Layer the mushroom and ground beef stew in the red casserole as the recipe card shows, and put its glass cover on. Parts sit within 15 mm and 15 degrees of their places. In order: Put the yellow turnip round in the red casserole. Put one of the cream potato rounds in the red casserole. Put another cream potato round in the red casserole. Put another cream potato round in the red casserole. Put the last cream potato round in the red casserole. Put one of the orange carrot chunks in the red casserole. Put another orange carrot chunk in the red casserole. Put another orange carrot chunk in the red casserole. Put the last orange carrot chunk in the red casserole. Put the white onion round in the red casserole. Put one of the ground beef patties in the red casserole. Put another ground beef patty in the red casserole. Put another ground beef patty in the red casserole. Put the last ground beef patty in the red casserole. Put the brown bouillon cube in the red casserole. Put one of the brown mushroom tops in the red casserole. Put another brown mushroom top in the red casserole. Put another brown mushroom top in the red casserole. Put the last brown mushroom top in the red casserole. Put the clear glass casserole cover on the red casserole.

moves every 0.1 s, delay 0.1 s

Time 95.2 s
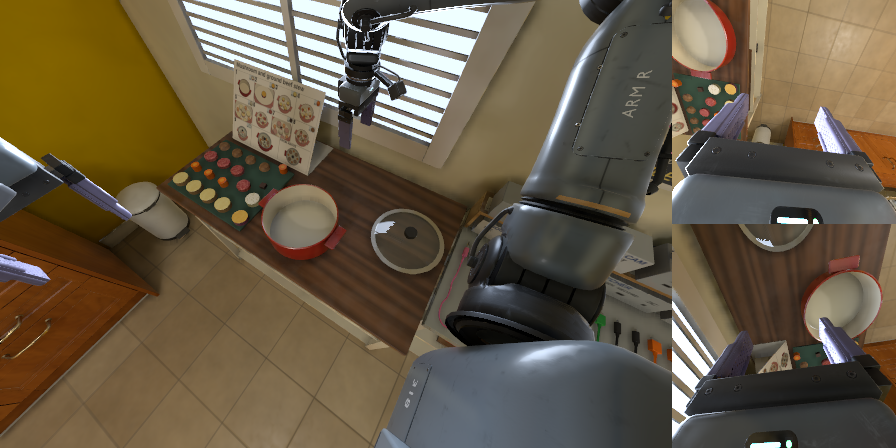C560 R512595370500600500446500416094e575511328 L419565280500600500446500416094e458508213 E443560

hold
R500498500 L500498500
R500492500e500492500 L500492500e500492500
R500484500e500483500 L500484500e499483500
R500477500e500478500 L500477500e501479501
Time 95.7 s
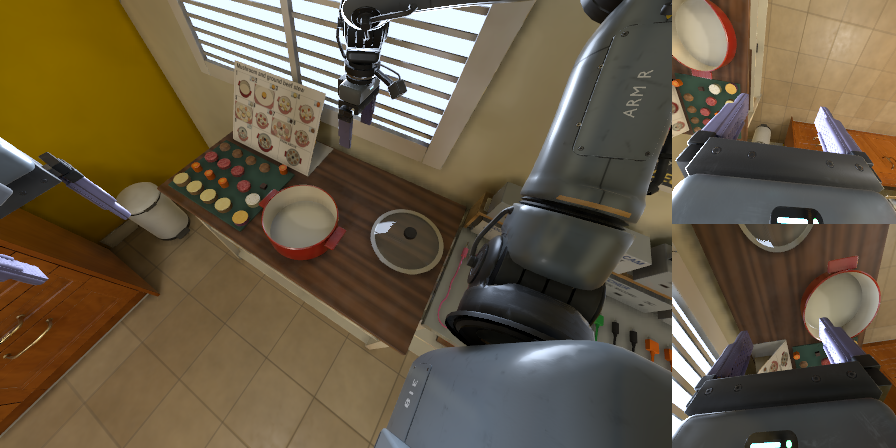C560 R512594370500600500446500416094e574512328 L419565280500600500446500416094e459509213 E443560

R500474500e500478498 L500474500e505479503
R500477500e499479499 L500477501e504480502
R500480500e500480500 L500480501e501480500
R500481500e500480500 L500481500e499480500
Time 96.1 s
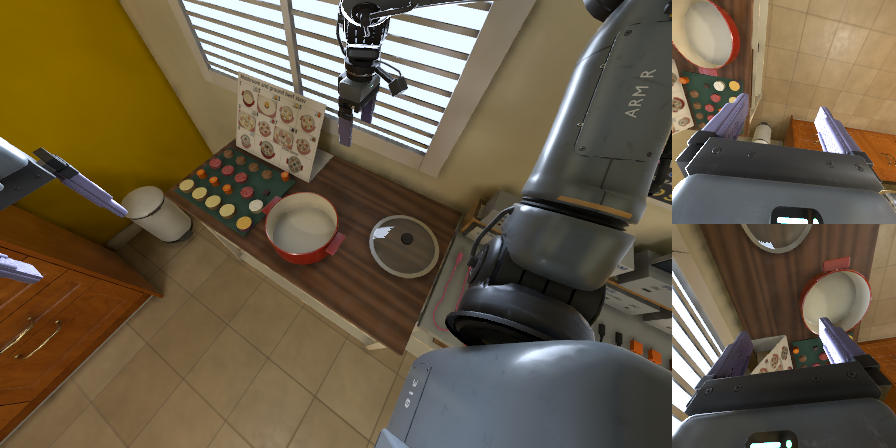C560 R512593370500600500446500416094e574511327 L419564280500600500446500416094e460508214 E443560

R500480500e500480500 L500480500e499480499
R500481500e500480500 L500481500e499480499
R500484500e500482501 L500483499e497481499
R500489500e501486503 L500489500e494484497
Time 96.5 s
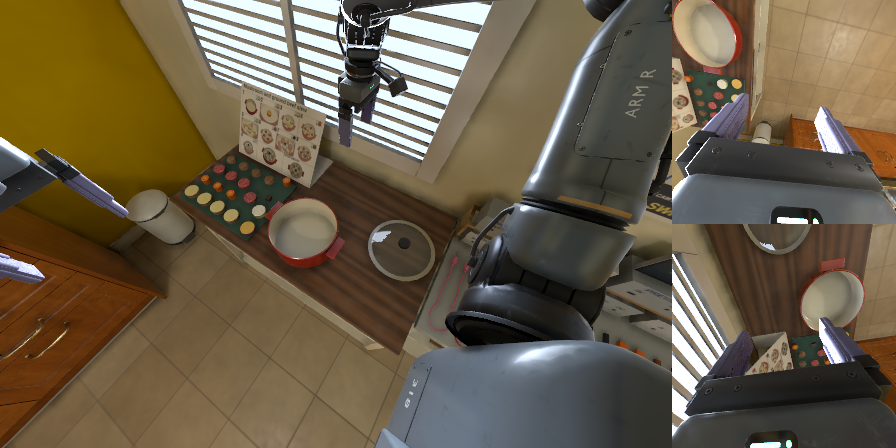C560 R512593370500600500446500416094e574511327 L419564280500600500446500416094e460508214 E443560

hold
hold
hold
hold
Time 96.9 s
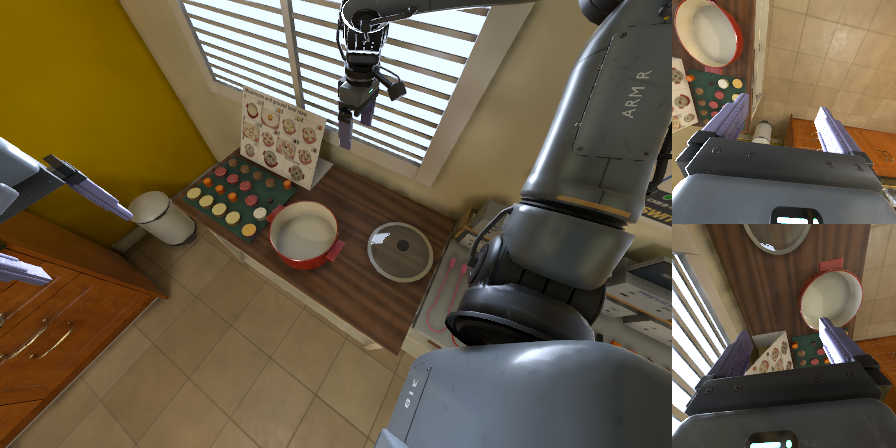C560 R512595370500600500446500416094e575511328 L419566280500600500446500416094e458508213 E443560

hold
B500500499
B501502495
B503505489
B506508483
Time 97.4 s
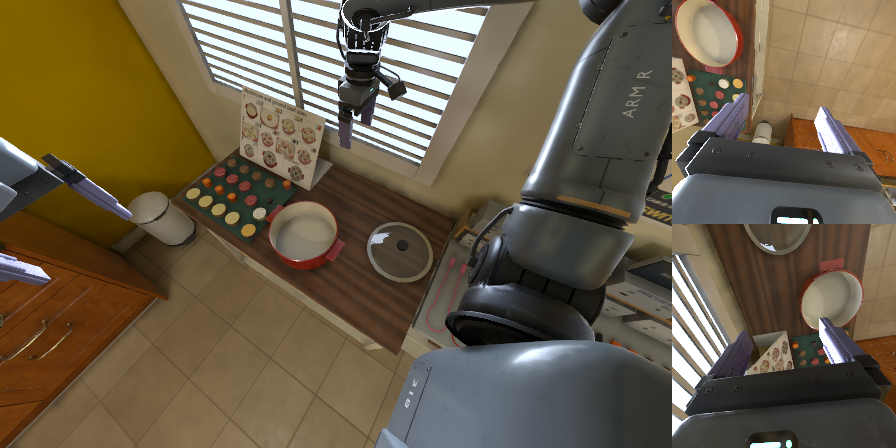C560 R512595370500600500446500416094e575511328 L419566280500600500446500416094e458508213 E443560

B508510477
B509513470
B511515464
B513518459
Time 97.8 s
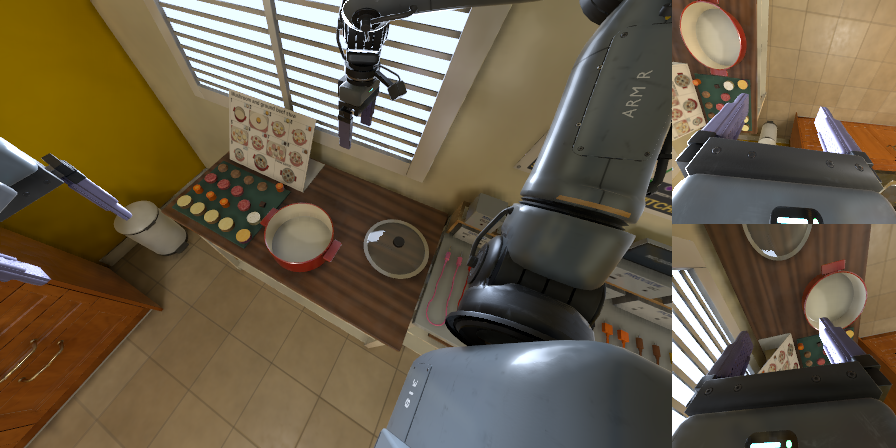C560 R512595370500600500446500416094e575511328 L419566280500600500446500416094e458508213 E443560

B515520454
B517522448
B518524443
B520526439
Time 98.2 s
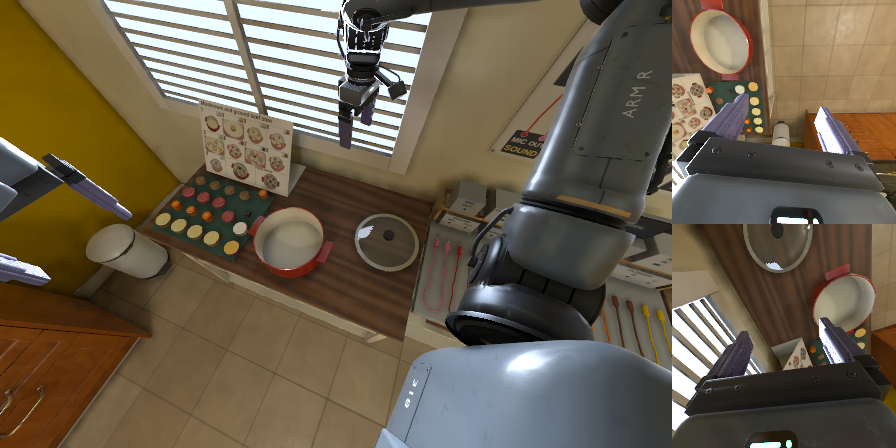C560 R512595370500600500446500416094e575511328 L419566280500600500446500416094e458508213 E443560

B521527434
B523528431
L500500500 B524530428
B525532425
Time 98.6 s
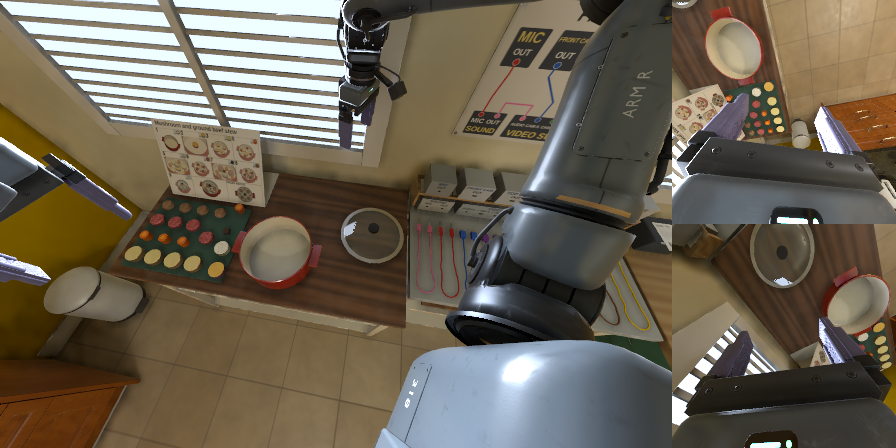C560 R512595370500600500446500416094e575511328 L419566280500600500446500416094e458508213 E443560

B525532422
B526532421
B527533419
B527534418
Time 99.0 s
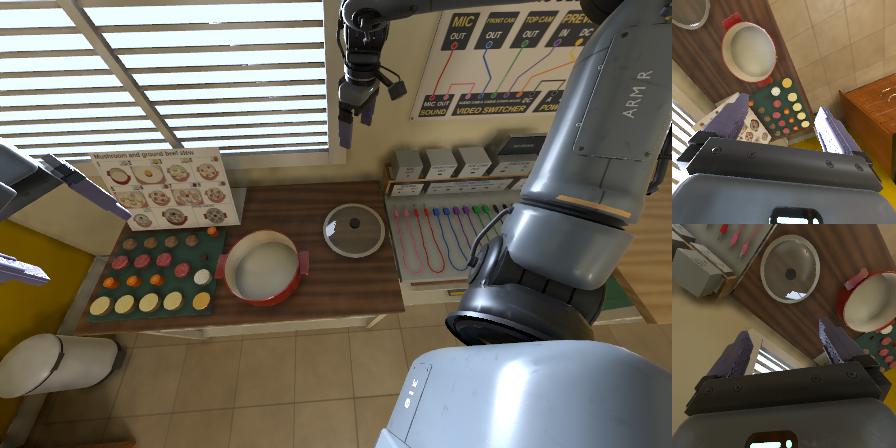C560 R512595370500600500446500416094e575511328 L419566280500600500446500416094e458508213 E443560

B527534418
B527534418
B527534418
B527534419
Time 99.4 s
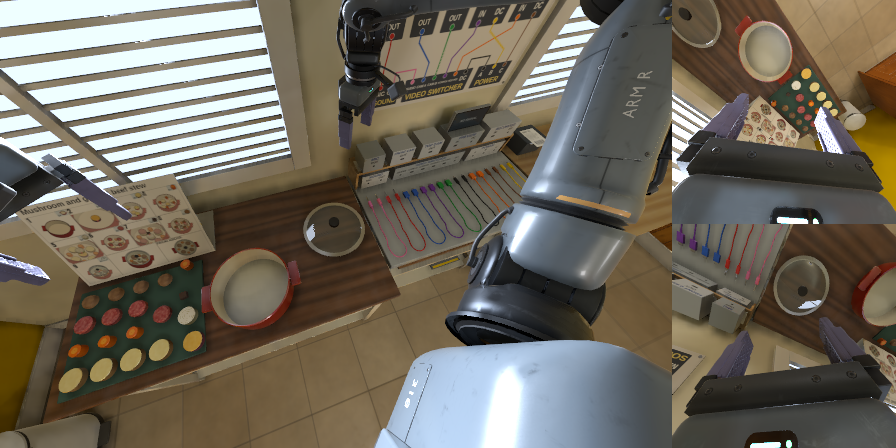C560 R512595370500600500446500416094e575511328 L419565280500600500446500416094e459508213 E443560

B526533421
B525532423
B524531425
B524530429
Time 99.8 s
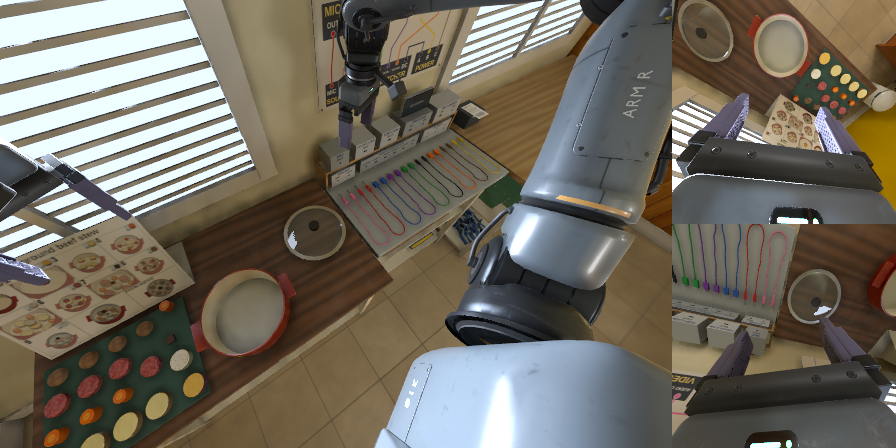C560 R512595370500600500446500416094e575511328 L419566280500600500446500416094e459508213 E443560

B523528432
B521527435
B519525440
B518523444
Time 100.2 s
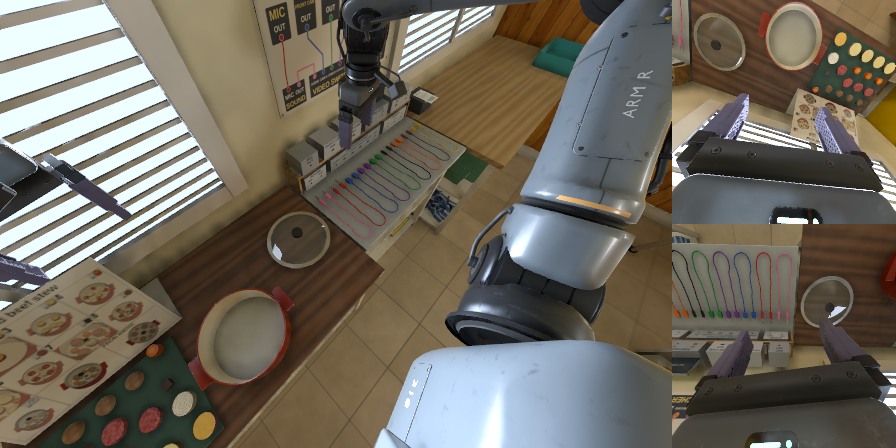C560 R512595370500600500446500416094e575511328 L419565280500600500446500416094e459508213 E443560

B516521449
B514520454
B513518460
B511515466
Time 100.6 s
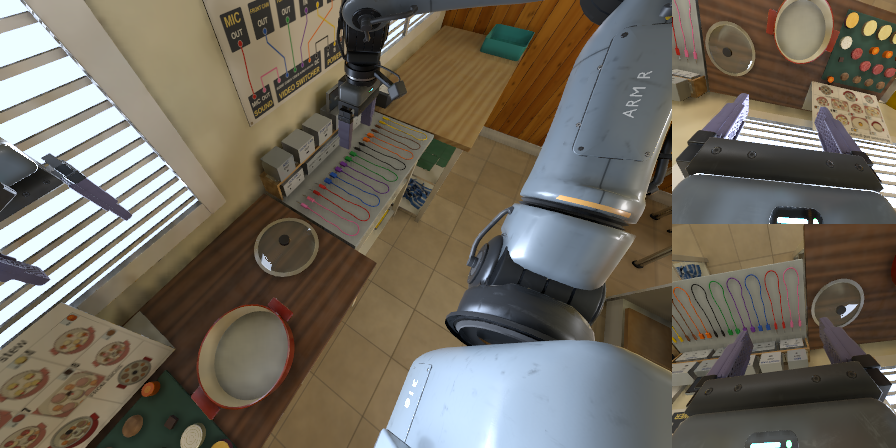C560 R512595370500600500446500416094e575511328 L419566280500600500446500416094e459508213 E443560

B509512471
B507509477
B505507484
B503504490
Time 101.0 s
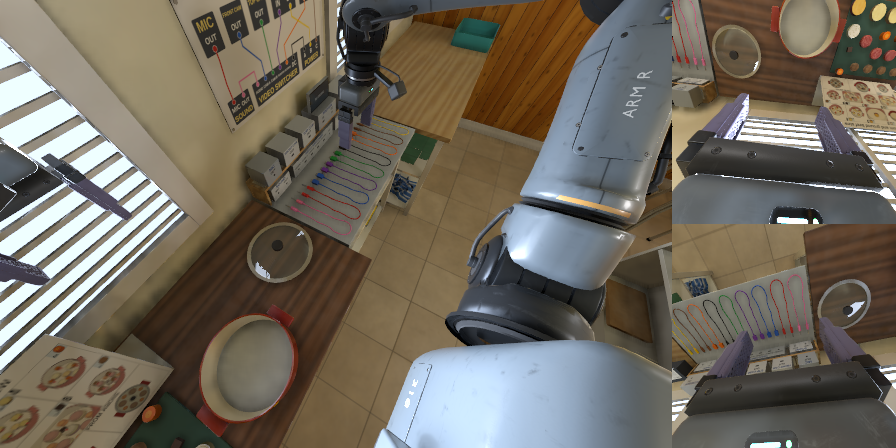C560 R512595370500600500446500416094e575511328 L419565280500600500446500416094e458508213 E443560

hold
hold
hold
hold
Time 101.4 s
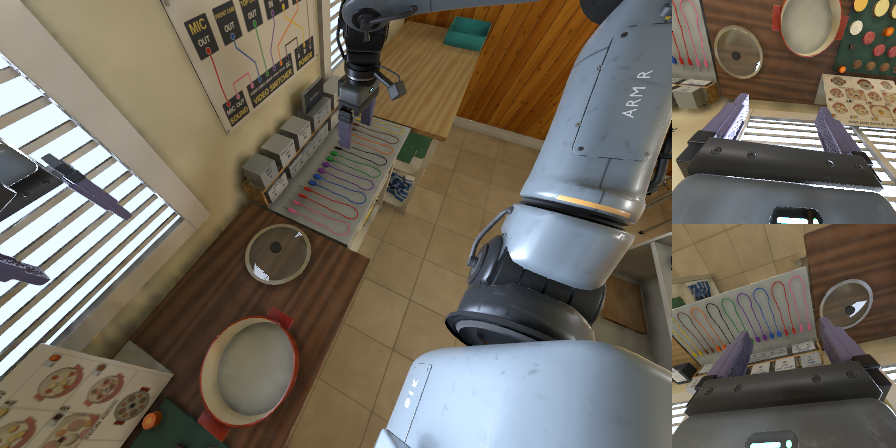C560 R512595370500600500446500416094e575511328 L419565280500600500446500416094e458508213 E443560

E506500
E525501
E553503
E584504
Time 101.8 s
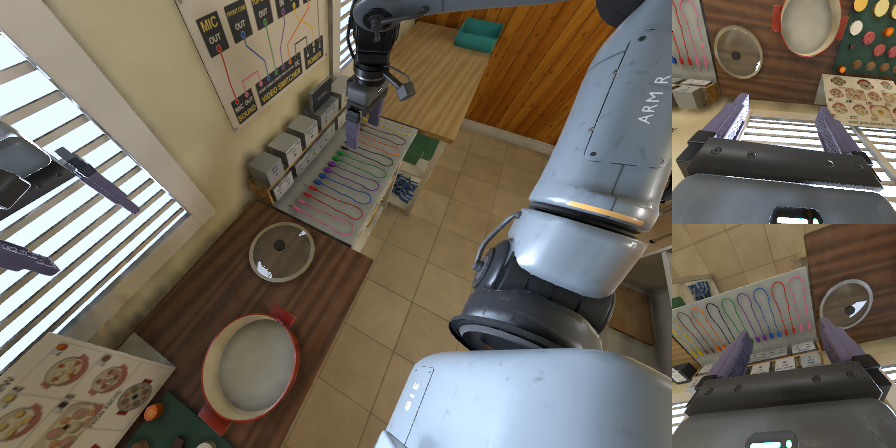C560 R520594369500600500441500419094e580511323 L422565285500600500441500419094e457508215 E446560

E612506
E634507
E650507
E656508
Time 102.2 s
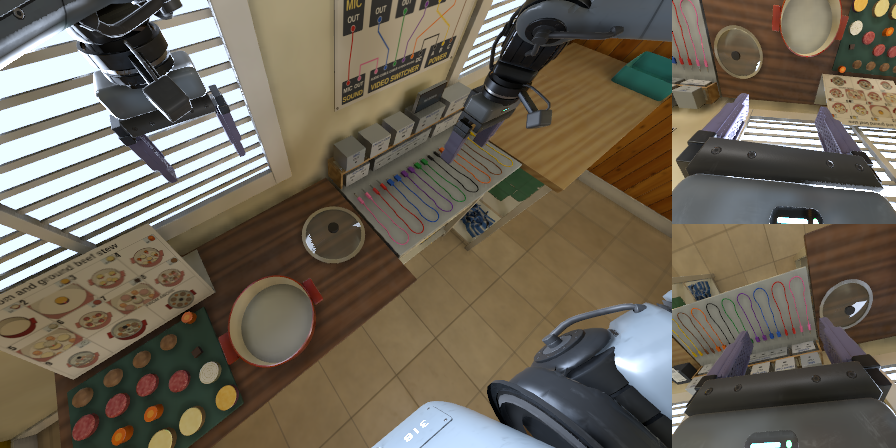C562 R583594343500600500410500457094e614511274 L456565316500600500410500457094e454507238 E474561

E654508
E642507
E622506
E595504
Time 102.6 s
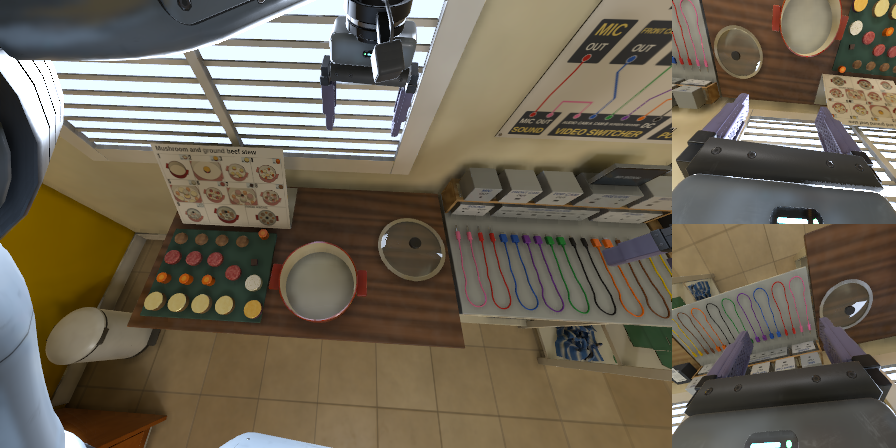C563 R633593268500600500402500522094e615510195 L517564325500600500402500522094e467507265 E513563

E562503
hold
hold
hold
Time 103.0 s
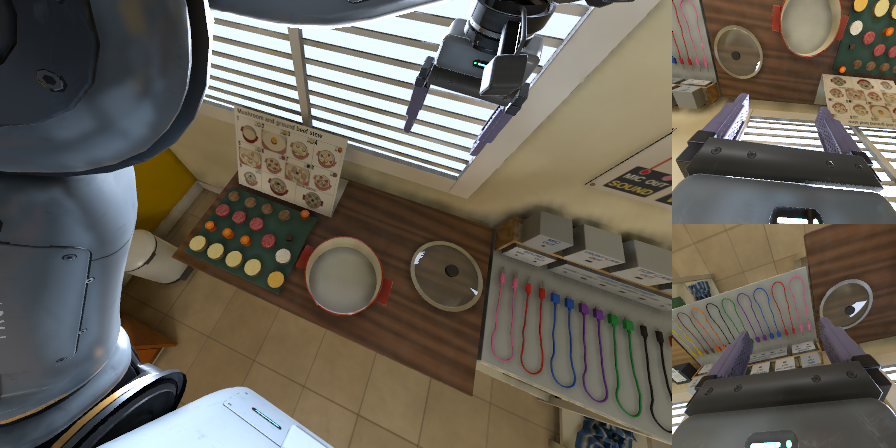C564 R637593231500600500412500547094e601510166 L541564317500600500412500547094e477506273 E528564

hold
hold
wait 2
L494506499500504500500
L487513497500509500500e474491514
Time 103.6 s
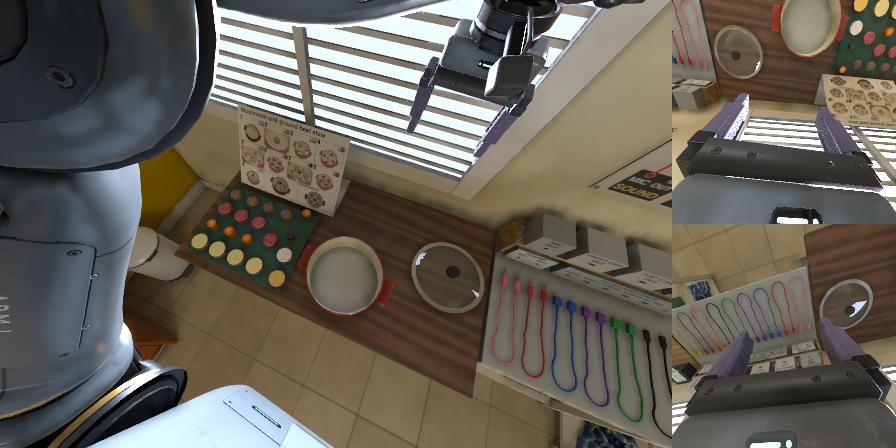C564 R637593230500600500412500548094e600510165 L542565317500600500413500549094e477506273 E529564

L478523494500513500500e460489522
L470531491500517500500
L466535489500519500500
L464536489500519500500
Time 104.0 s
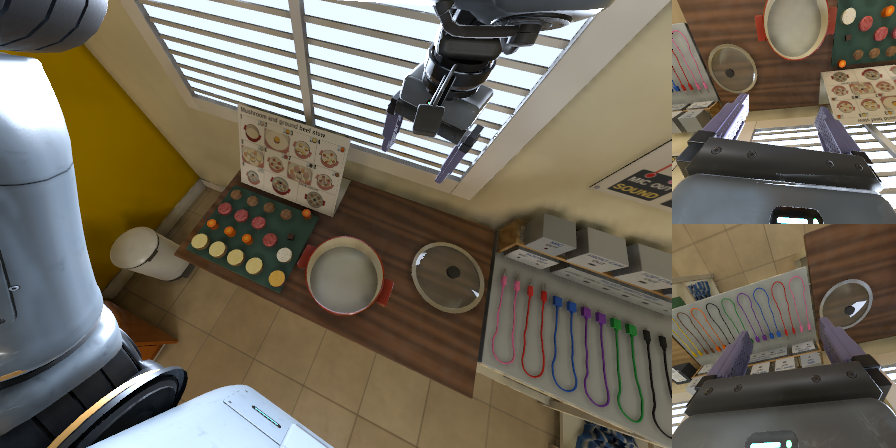C564 R637593230500600500412500548094e600510165 L531576314500600500426500567094e461503283 E529564

L464537489500518500500
L464537489499518500500
L464537489499519500500
L463537490500519500500
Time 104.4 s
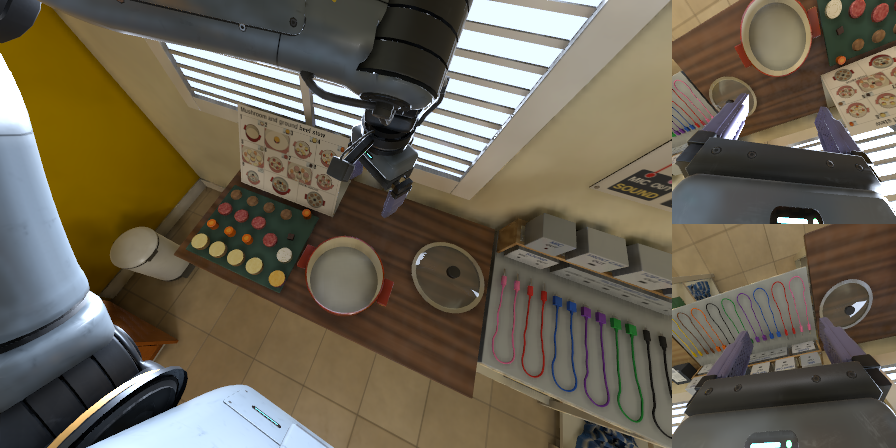C564 R637593230500600500412500548094e600510165 L515593309500600500448500585094e443506294 E529564

L463538490500518501500
L464537489500518501500
L464537489499519500500e475511509
L464538490499519500500e474517513
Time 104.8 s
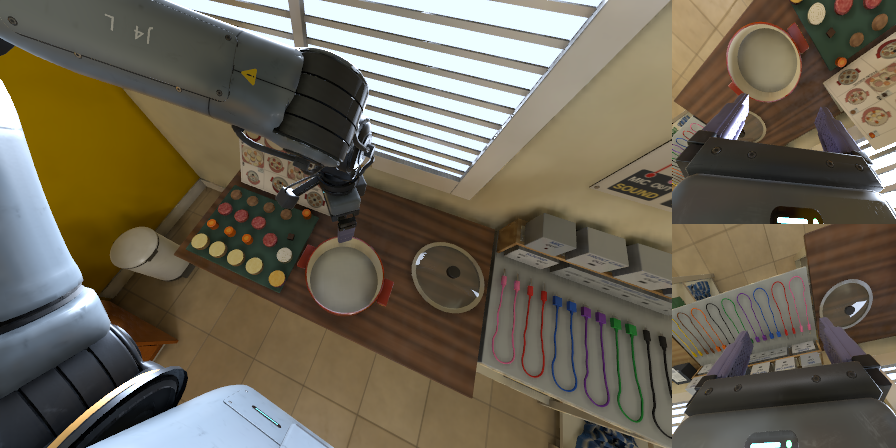C564 R637593230500600500412500548094e600510165 L498610304500600501475500597094e429511300 E529564

L464537490500518500500e473529519
L464537489500518500500e471536521
L464537489500519500500e473537517
L464537490500519501500e472539515
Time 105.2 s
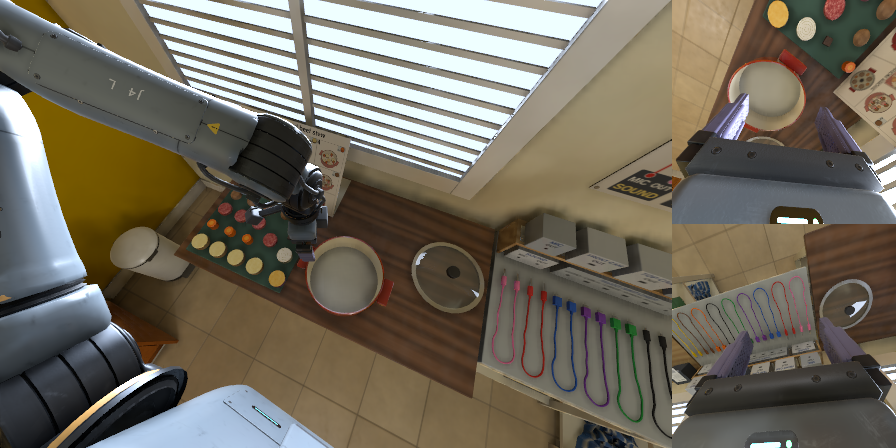C564 R637593230500600500412500548094e600510165 L482627300500600500504500600094e417523308 E529564

L463537490500518501500e473537510
L464537489500518500500e470539506
L464537489500518500500e469538503
L465537490500519500500e470536498
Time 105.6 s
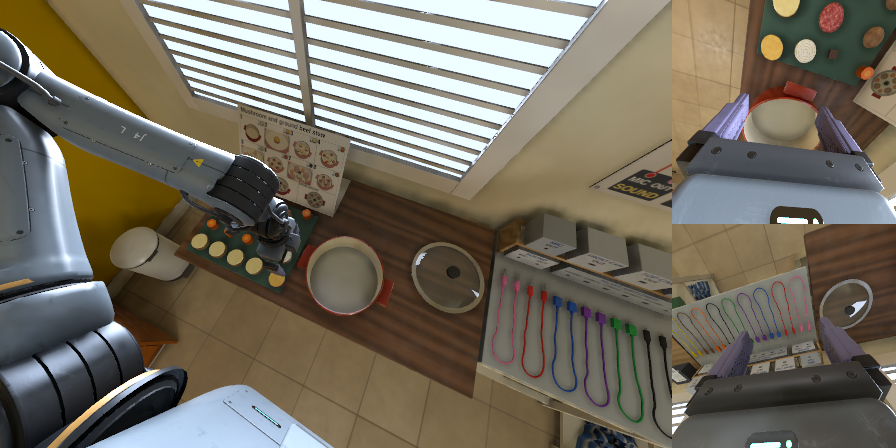C564 R637593230500600500412500548094e600510165 L466643295500600500532500595094e404540313 E529564

L469532492500519500500e472532495
L474527492500518500500e472534493
L482518495501514500500e479528493
L488511497501510500500e485518493
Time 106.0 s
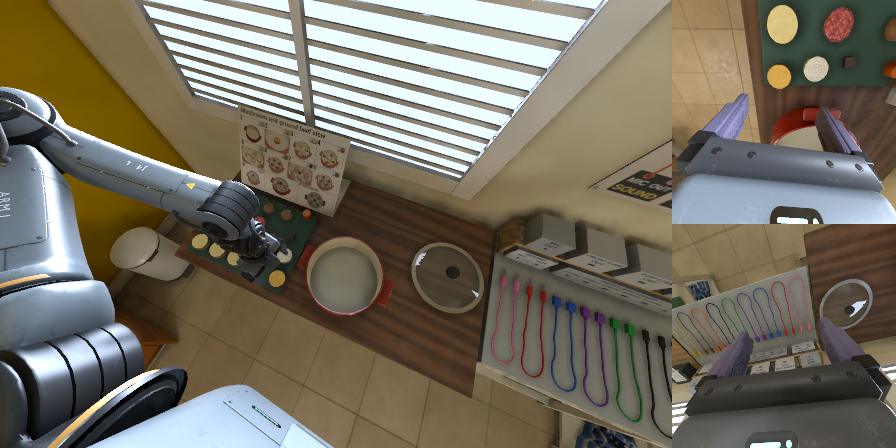C564 R637594230500600500412500548094e600510165 L453658291500600500557500582094e390556311 E529564

L495505499500505500500e495507497
Le501501500
hold
L500500500500500500500
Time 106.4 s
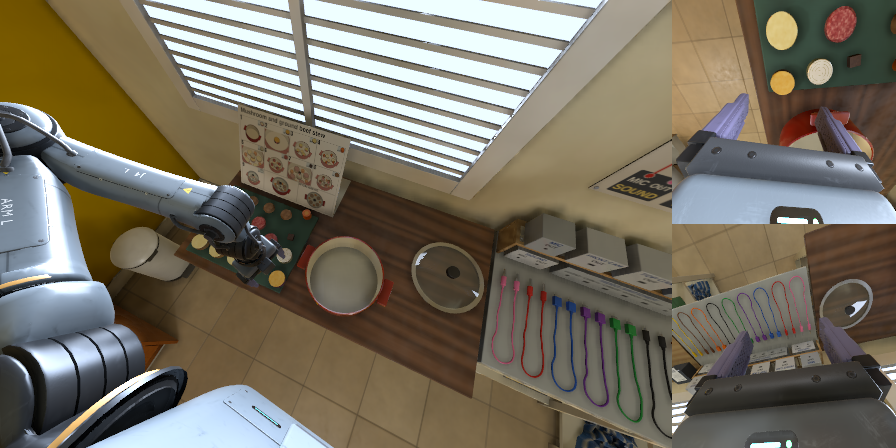C564 R637593230500600500412500548094e600510165 L451659291500600500563500578094e387560309 E529564

hold
L500501500500500500472
L500506500
L500514499
L500525498
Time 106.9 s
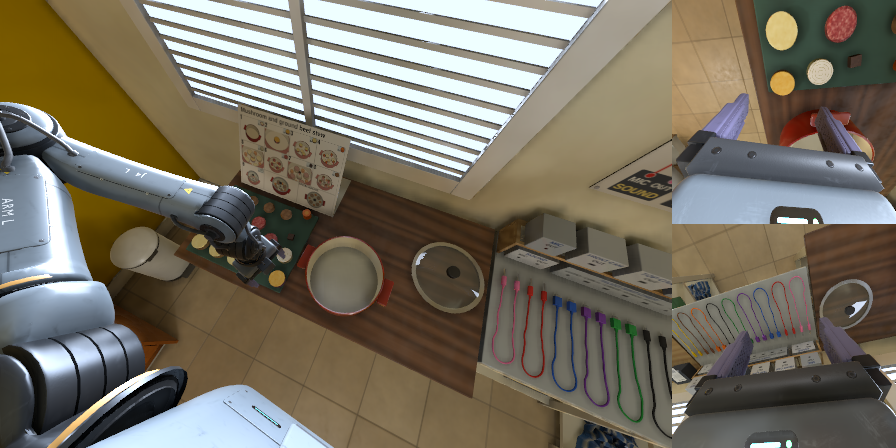C564 R637593230500600500412500548094e600510165 L451660291500600500563500578094e387561309 E529564

Re500500500 L500534498e504526503
L501535499e501533500
L500530499e501525499
L500520500
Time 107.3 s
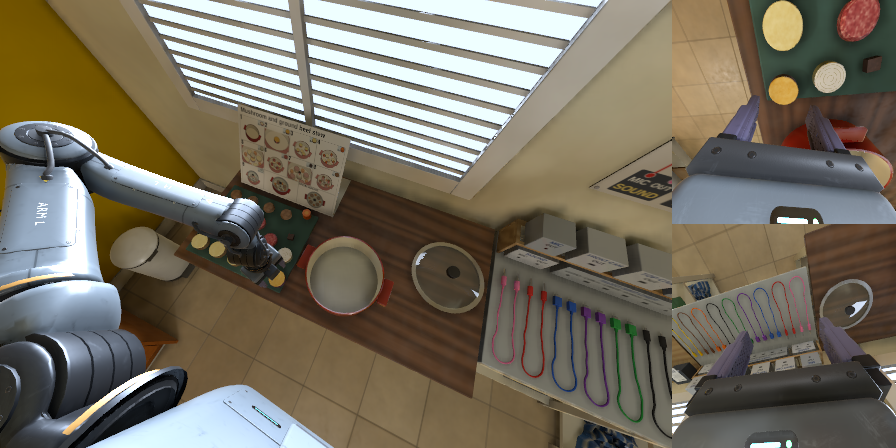C564 R637593230500600500412500548094e600510165 L451674290500600500563500578066e389571311 E529564

L500511500
L500505500
hold
L500500500
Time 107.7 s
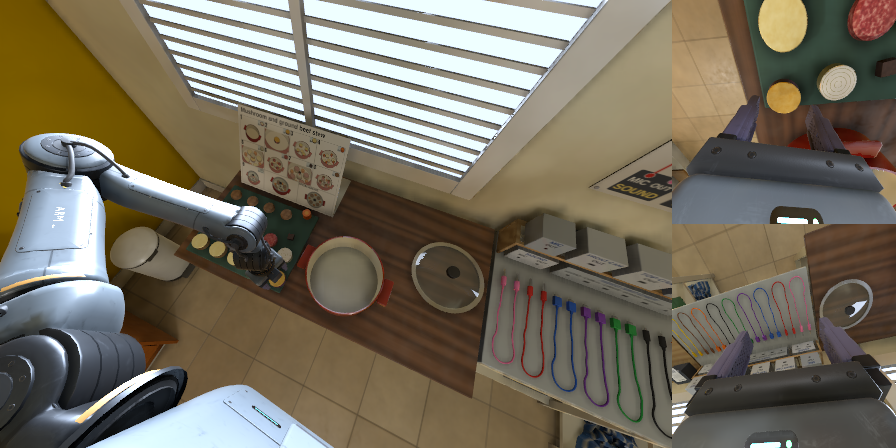C564 R637593230500600500412500548094e600510165 L451680290500600500563500578066e390575311 E529564

hold
L500501500
L500505500
L500511500
L500516500
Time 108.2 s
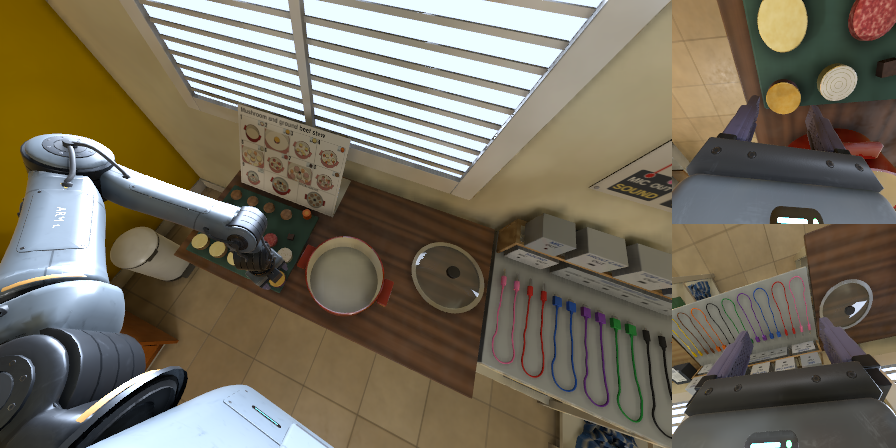C564 R637593230500600500412500548094e600510165 L451681290500600500563500578066e390576311 E529564

L500519500
L500515500
L500509500500500500481
L499504500
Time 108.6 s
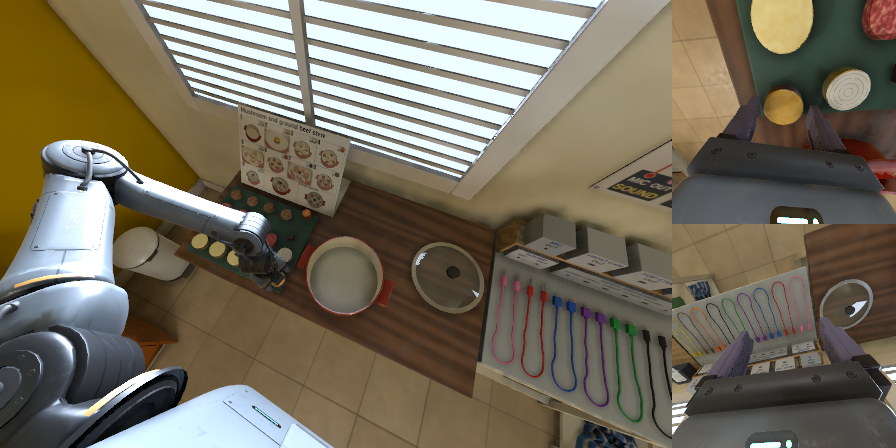C564 R637593230500600500412500548094e600510165 L451688290500600500563500578066e392579311 E529564

L500502500
hold
hold
hold
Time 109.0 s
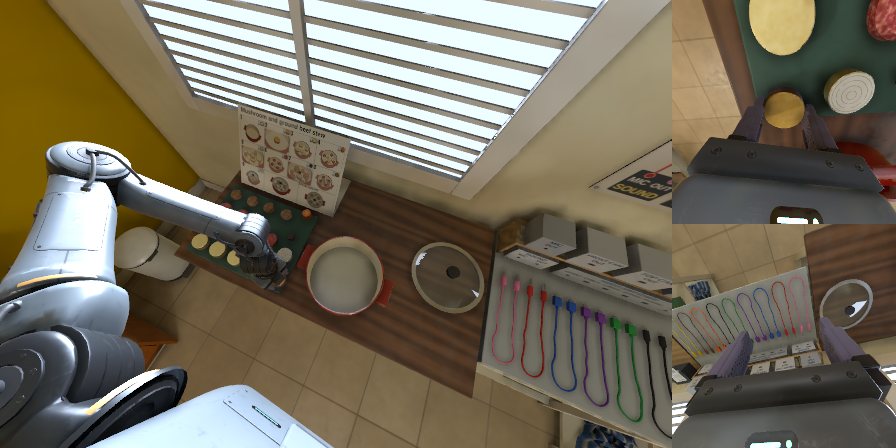C564 R637593230500600500412500548094e600510165 L451690290500600500563500578052e392580311 E529564

hold
L500500500500500500495
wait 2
L500491500
L500480500
L502466500
L507455500e498477503
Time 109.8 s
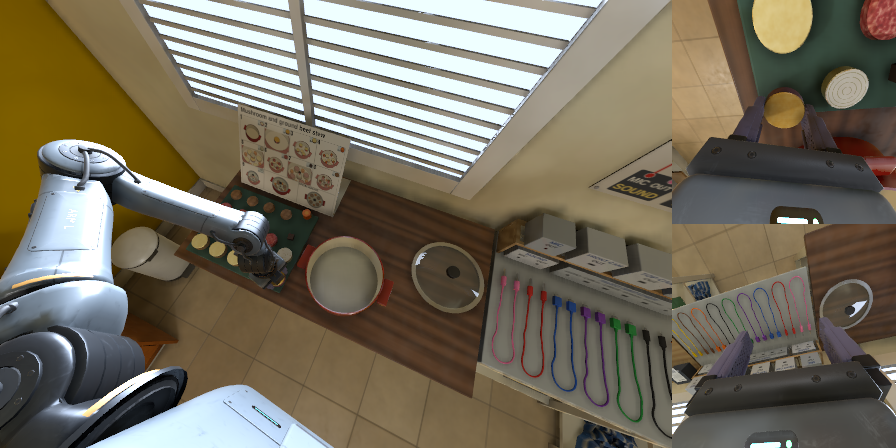C564 R637593230500600500412500548094e600510165 L451685290500600500563500578052e391578311 E529564

L516453501e513476508
L527458501e528478515
L540473500e545485520
L549487501e558492521
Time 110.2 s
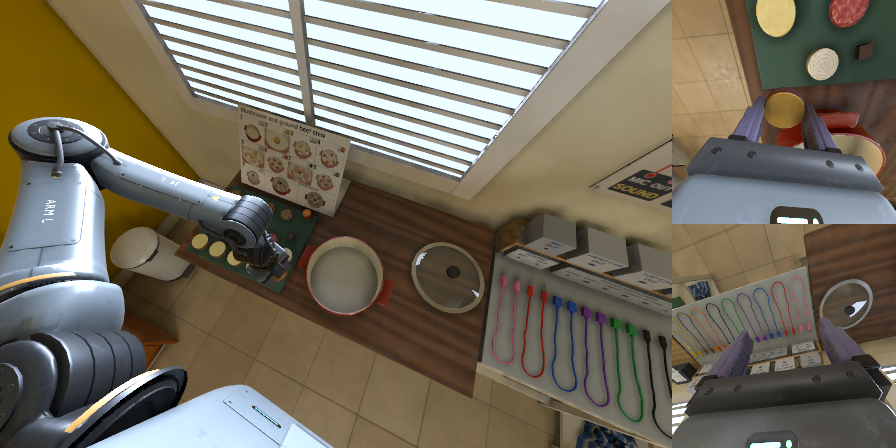C564 R637593230500600500412500548094e600510165 L458665290500600500562500578052e395568314 E529564

L555495501e561495517
L555499501e560498511
L555500500e560492506
L554500501e557489501
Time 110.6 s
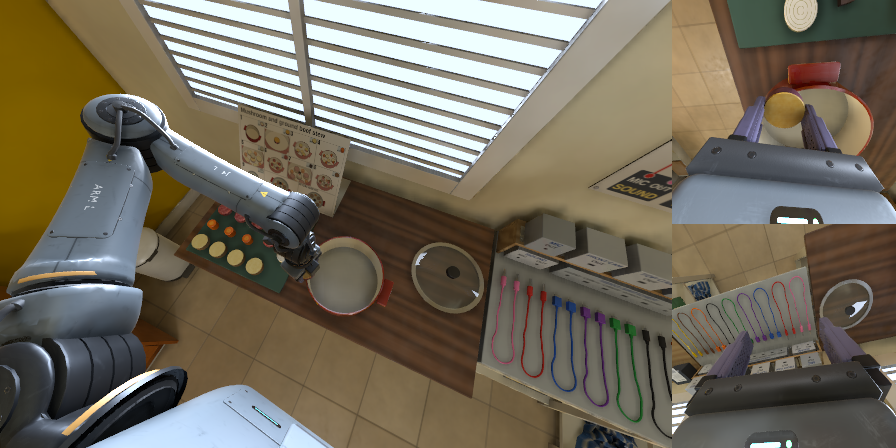C564 R637594230500600500412500548094e600510165 L481662291499600500563501578052e422566321 E529564

L548503502e547495498
L539505501e538500496
L526507500e526504496
L514508500e513507498
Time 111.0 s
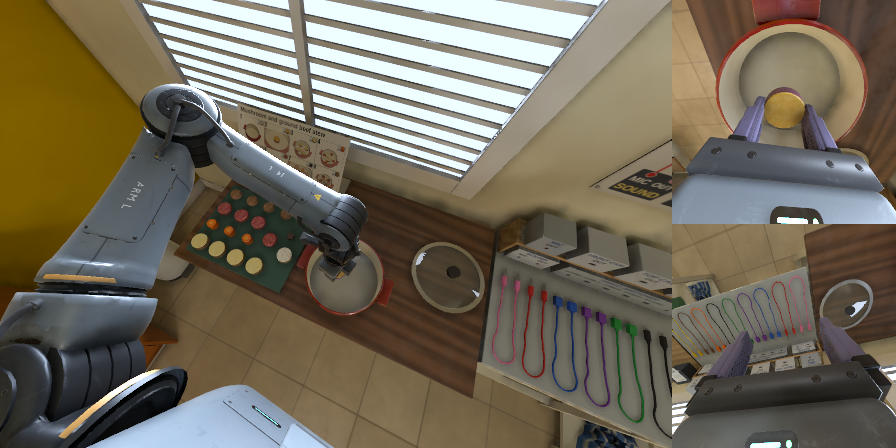C564 R637593230500600500412500548094e600510165 L503663291499600500562501578052e444563321 E529564

L504505500
L501501501
hold
hold
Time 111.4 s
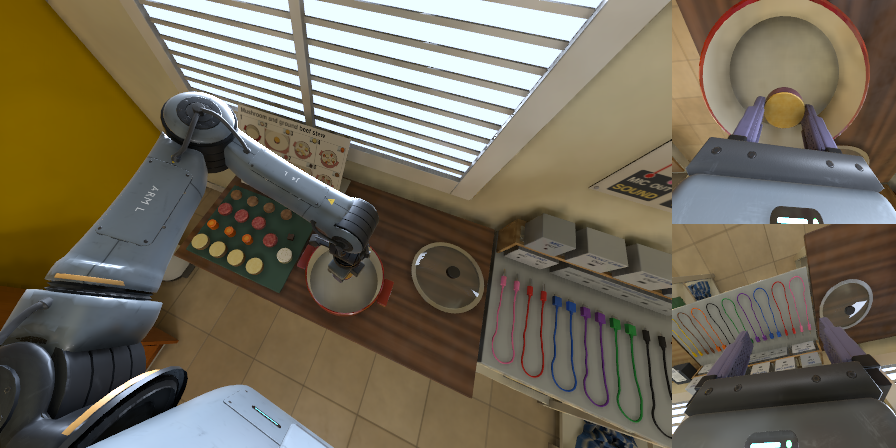C564 R637594230500600500412500548094e600510165 L506666291500600500563500578052e447565320 E529564

L500506500
L500514500
L500526499
L501534499
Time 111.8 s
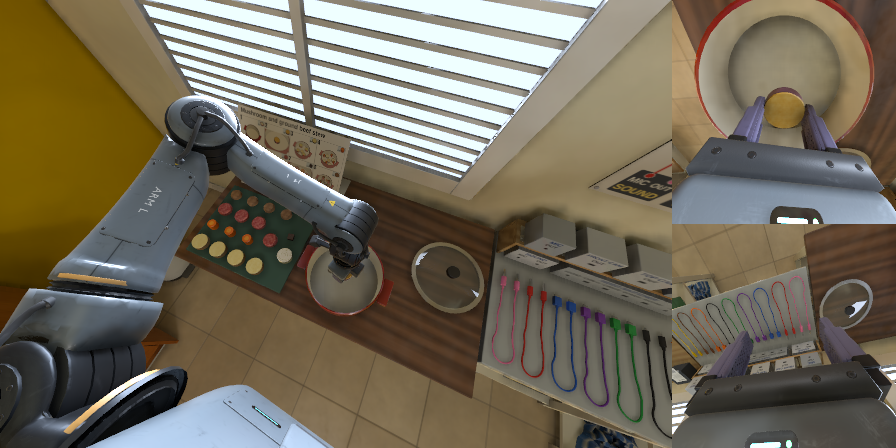C564 R637594230500600500412500548094e600510165 L506669291500600500562500578052e448567320 E529564

L501535499
L501532500
L500526501e504513498
L500520500
